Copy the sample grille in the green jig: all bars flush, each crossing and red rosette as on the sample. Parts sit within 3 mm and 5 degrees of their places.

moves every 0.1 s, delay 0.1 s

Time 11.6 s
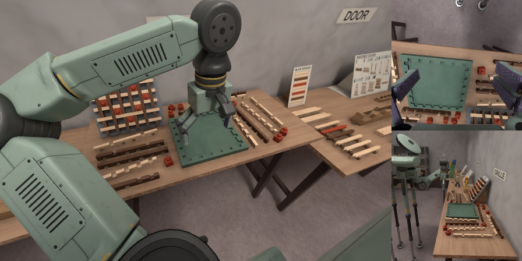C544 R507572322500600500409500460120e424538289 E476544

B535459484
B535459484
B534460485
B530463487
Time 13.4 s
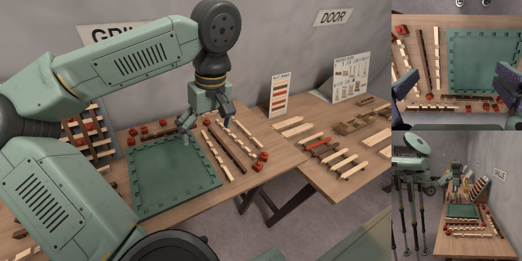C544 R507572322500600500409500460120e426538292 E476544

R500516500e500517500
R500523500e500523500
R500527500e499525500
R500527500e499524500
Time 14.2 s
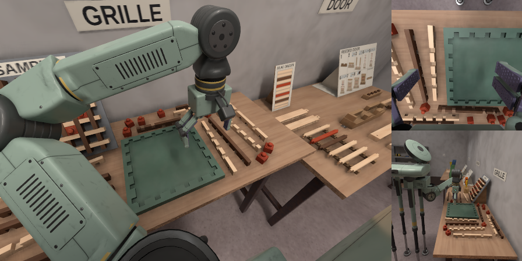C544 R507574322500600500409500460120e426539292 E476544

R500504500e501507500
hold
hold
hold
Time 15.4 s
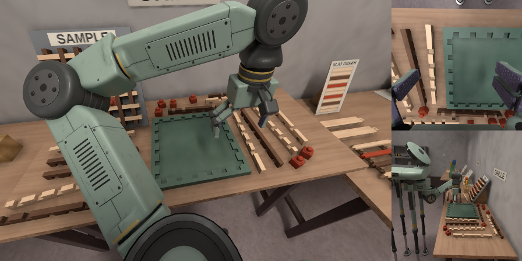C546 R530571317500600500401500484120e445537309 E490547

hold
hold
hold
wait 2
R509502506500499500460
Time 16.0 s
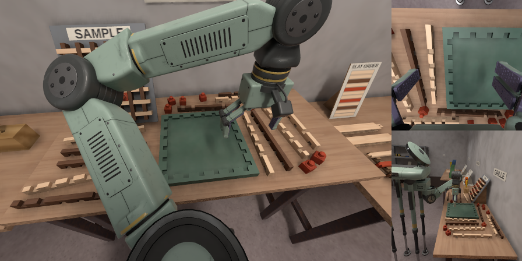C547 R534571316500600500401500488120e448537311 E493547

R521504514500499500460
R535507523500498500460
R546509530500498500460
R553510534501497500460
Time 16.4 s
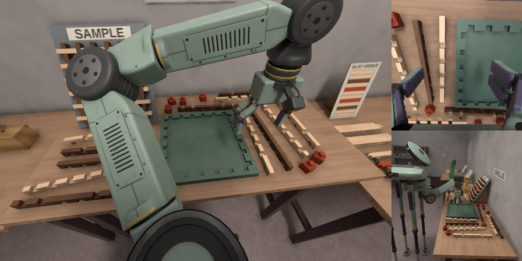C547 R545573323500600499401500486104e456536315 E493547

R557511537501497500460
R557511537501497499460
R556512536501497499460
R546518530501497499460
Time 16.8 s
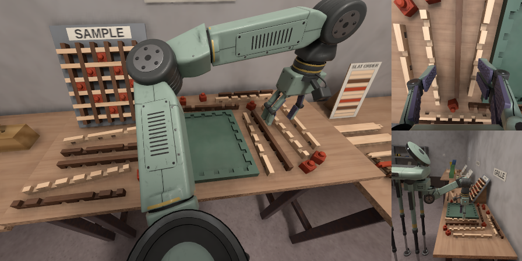C547 R569578338499600499402499482068e479535324 E493547

R534524522501498499464
R518523512
R506517505
R500509501
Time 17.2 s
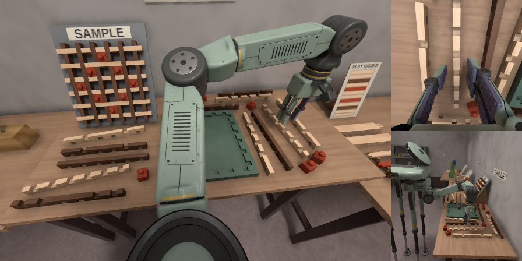C547 R581586346499600499402499480036e494540328 E493547

hold
hold
R500507501
R500513501
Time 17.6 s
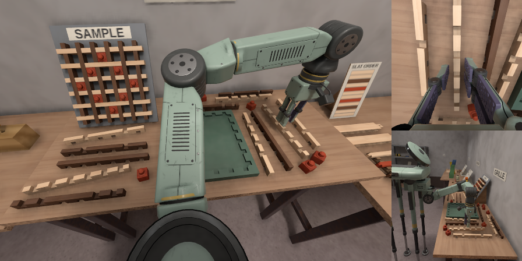C547 R581588346500600500402500480027e493541329 E493547

R500511500
hold
hold
hold
R500507500
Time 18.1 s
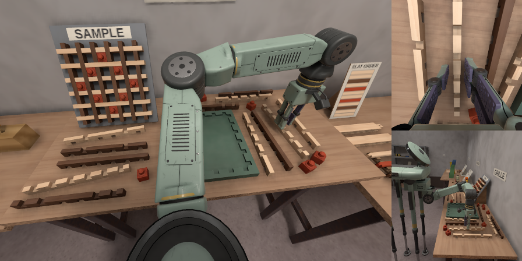C547 R581592346500600500402500480027e493543330 E493547

R500513500501500500500
R499514501
R499511500
R500506500
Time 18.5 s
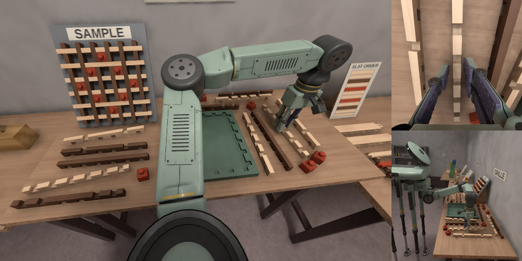C547 R581596346500600501402500480027e492544330 E493547

hold
hold
R500500500500500500479
hold
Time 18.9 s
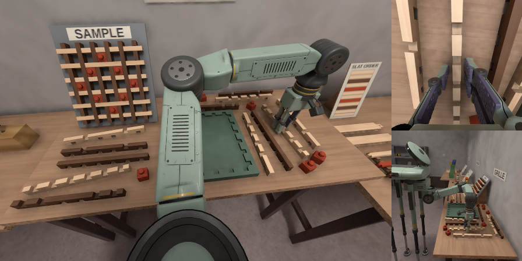C547 R581597346500600501402500480027e492545331 E493547

hold
hold
hold
hold
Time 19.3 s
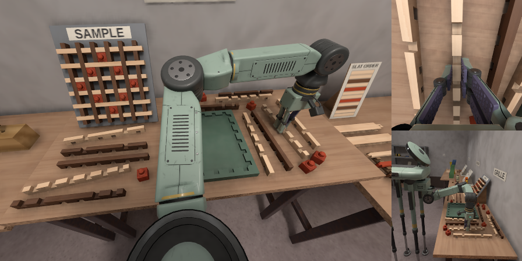C547 R581597346500600501402500480014e492545331 E493547

hold
hold
hold
hold
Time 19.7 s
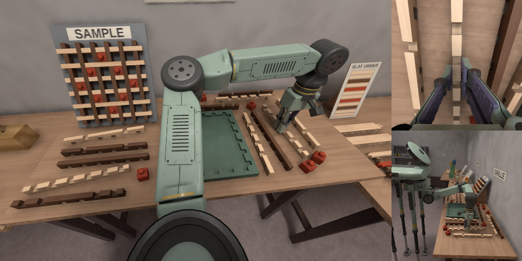C547 R581597346500600501402500480013e492545331 E493547

R500490500
R499478499
R492465498500496500500
R482460497500490500500
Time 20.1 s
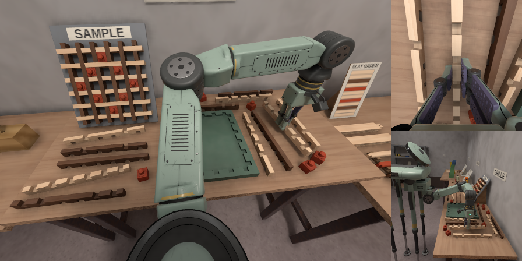C547 R580591346500600501402500479013e492543330 E493547

R463472495500479500500e467492492
R446489493499470500500e449499490
R438499492499466500500
R437500491499465500500
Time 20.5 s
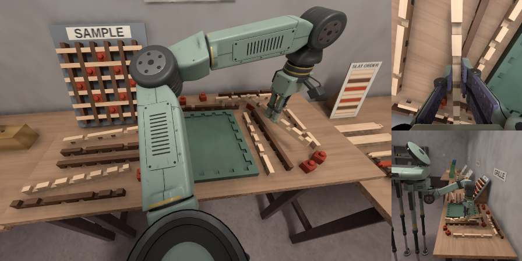C547 R563581344501600501415501448013e479538326 E493547

R438501491499465501500e444504479
R437501492499465501500e446510477
R436501492499465500500
R436501491499465500500
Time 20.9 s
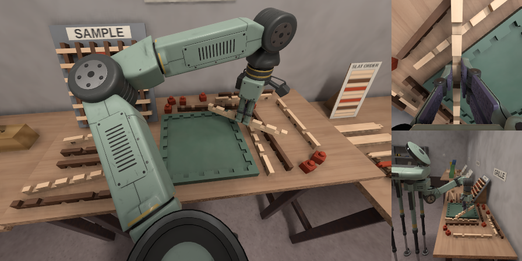C547 R536581340501600501452501413013e454539316 E493547

R438501491499465501500
R439503491499466501500
R453511493499474501500
R467520495499481500500
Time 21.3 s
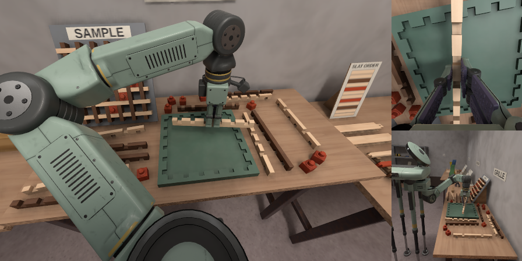C547 R510582337501600501499501400013e433539298 E493547

R484520498
R494515500500497500500
R500507500
hold
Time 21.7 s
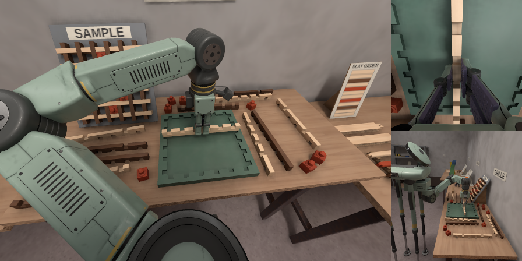C547 R504590336501600500511500401013e427542291 E493547

R500500500
hold
R500501500
R500503501500499501500
R500506501
R500507501
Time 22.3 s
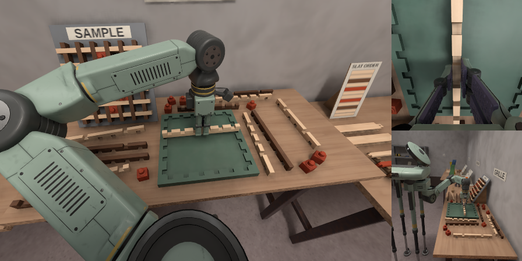C547 R504590336500600500511500401013e427542292 E493547

R500506500
R500504500
R500504500
R500504500
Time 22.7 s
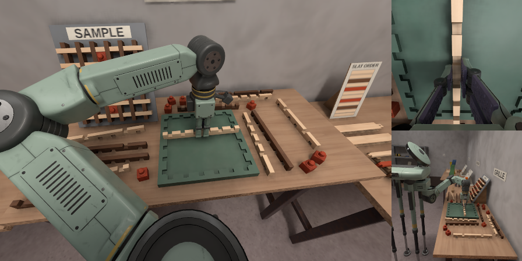C547 R504593336500600501512501401013e426543292 E493547

R500504500
hold
hold
hold
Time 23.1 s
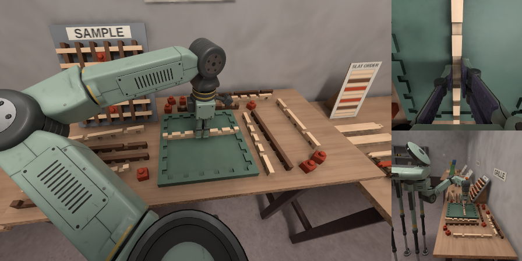C547 R504594336499600500512500401013e427543292 E493547

R500500500500500499514
hold
hold
hold
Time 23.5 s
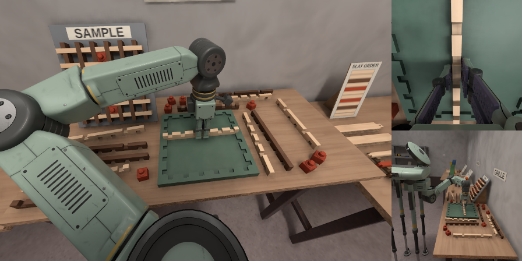C547 R504594336499600500512500401021e427543292 E493547

hold
hold
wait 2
R499489500
R496478498
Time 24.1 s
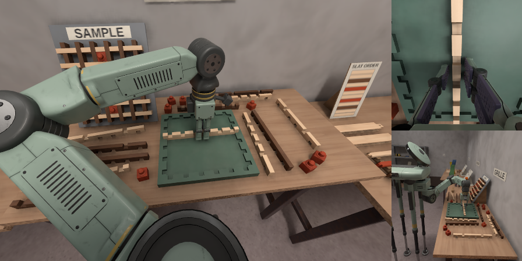C547 R504594336499600500512500401027e427543292 E493547

R481474491500499500500
R463479483500498500500
R448487476499498500500
R441496472499498500500
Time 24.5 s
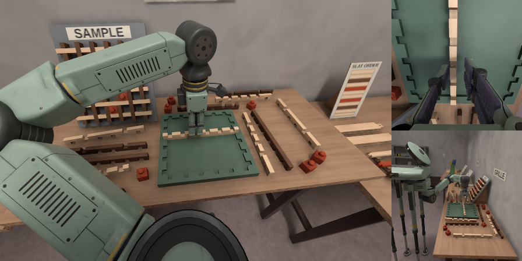C547 R499585334500600501513501401027e422542284 E493547

R438500470499497500500e475511431
R436501470500497500500e483504424
R438500470500497501500e493499425
R436501470499497501500e501497426
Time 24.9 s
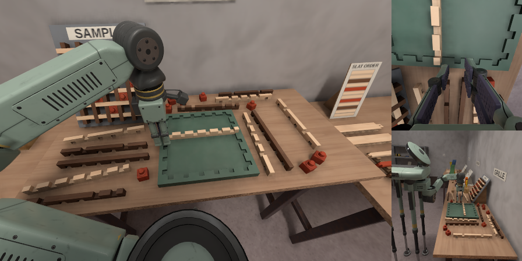C547 R474583322500600501517501401027e412547256 E493547

R438501471499497500500e506500434
R438500471499497500500e512496438
R438500471499497501500e513499447
R439501472500497501500e516497454
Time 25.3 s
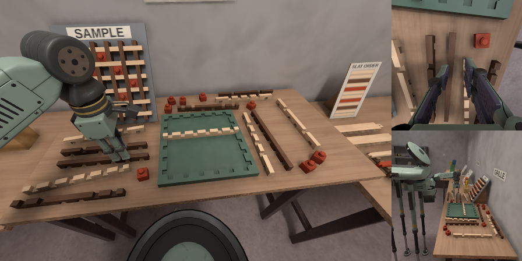C547 R447584310501600501521500402027e414547226 E493547

R446503475500497501500e514499464
R455505479e509504475
R473509488499499501500
R488512495
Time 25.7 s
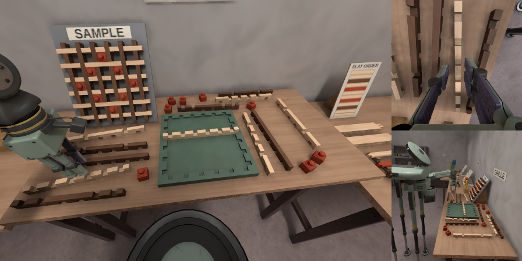C547 R420585298500600501525501403027e419548210 E493547

R496508499
hold
hold
R501508501e503495497
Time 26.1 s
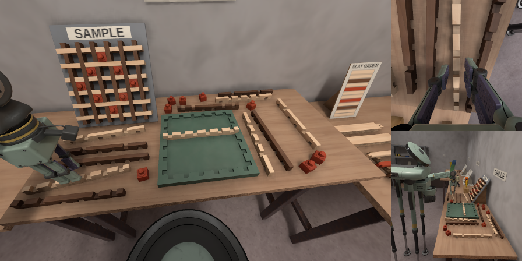C547 R417588296500600500526500403027e419550209 E493547

R501514501e506490495
R500511500e505492495
hold
hold
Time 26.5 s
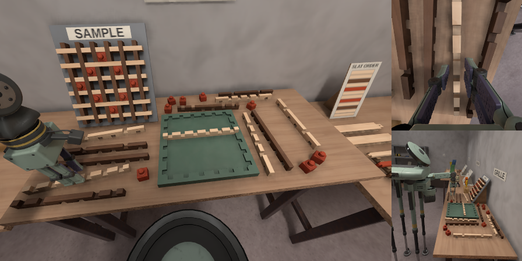C547 R417592296500600500525500403027e420547208 E493547

hold
R500506500
R500513500
R500514500
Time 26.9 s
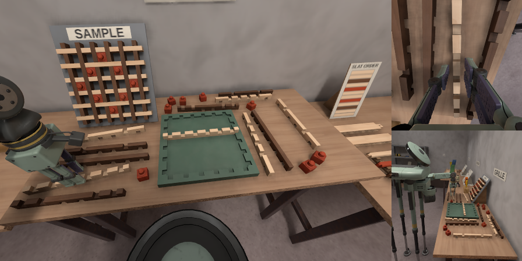C547 R417594296500600500526500403027e420548208 E493547

R501511500
hold
R500502500
hold
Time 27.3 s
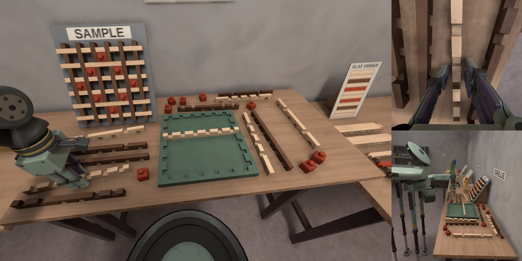C547 R417597296500600500526500403027e420550207 E493547

R500500500500500500479
hold
hold
hold
hold
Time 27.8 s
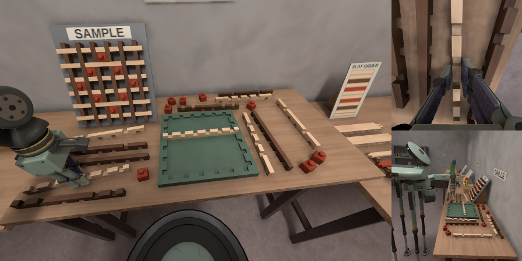C547 R417597296500600500526500403014e420550207 E493547

hold
hold
hold
hold
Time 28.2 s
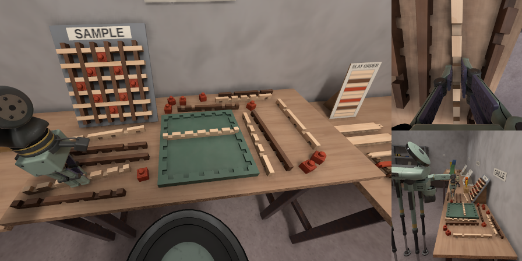C547 R417597296500600500526500403013e420550207 E493547

hold
R500490500
R501478500
R507466503
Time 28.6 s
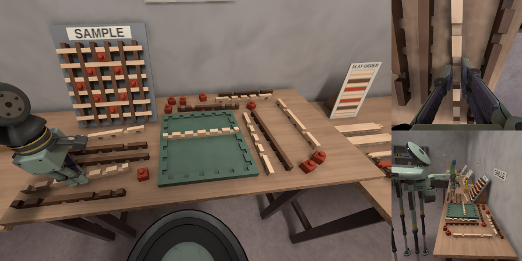C547 R417594296500600500526500403013e420549207 E493547

R518461506500501500500
R536472512500502500500e499485516
R552490518500502500500e494491523
R561499522500503499500e490494531
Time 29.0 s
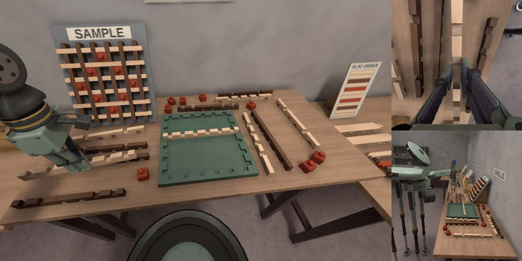C547 R425582299499600500524500403013e421542211 E493547

R563500521500503499500e487498539
R562500520500503499500e488498544
R561501521500503499500e488501553
R562500521500503499500e491501560
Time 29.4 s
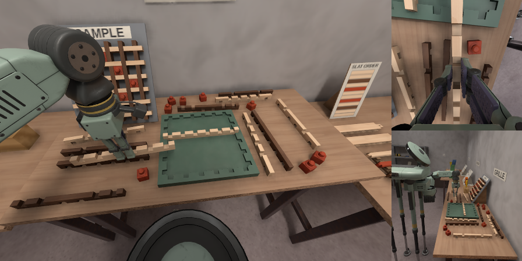C547 R454581309499600500520500402013e416540227 E493547

R563501521500503499500e496499565
R562500521501503499500e506489562
R561500521501503499500e511492566
R563500521500503499500e515501575
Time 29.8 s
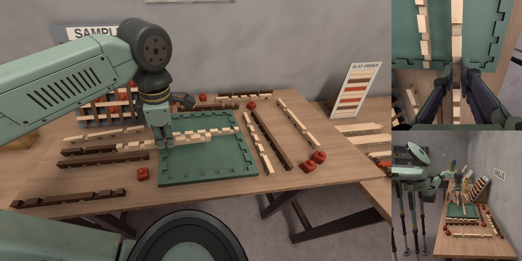C547 R481581317499600500515500401013e416537253 E493547

R560503521500503499500e521500570
R546511516e519503553
R532519511501501499500e511515540
R516520506e503519524
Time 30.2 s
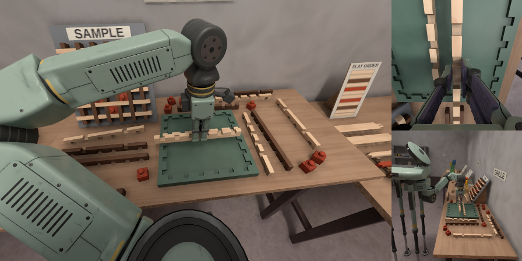C547 R503584325499600500512500401013e424536282 E493547

R505516503
R500508500
hold
hold
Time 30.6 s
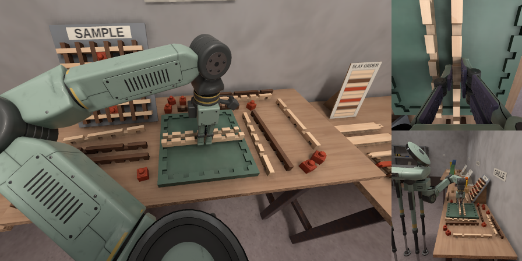C547 R506590326500600500512500401013e425542288 E493547

hold
R500503500
R500506500
R500507500
R500506500
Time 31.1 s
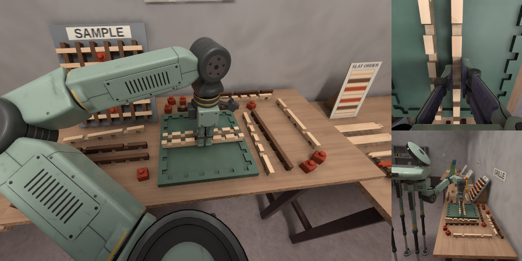C547 R506591326500600500512500401013e425542288 E493547

R500505500
R500505500
R500504500
R500503500
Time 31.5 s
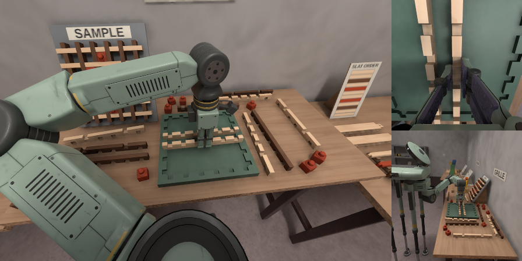C547 R506594326500600500511500401013e424543288 E493547

hold
hold
hold
R500500500500500500514
hold
